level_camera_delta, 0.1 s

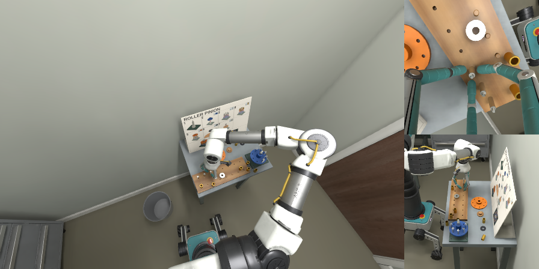R 48 879 274, 0 100 0, -63 0 -78, 21, tips 0 -17 199, 15 9 199, -15 9 200. Base. Camera 1724, 0 86 52, 100 0 0

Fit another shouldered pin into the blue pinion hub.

R500500500500500500495t500504500i497498500m504497500
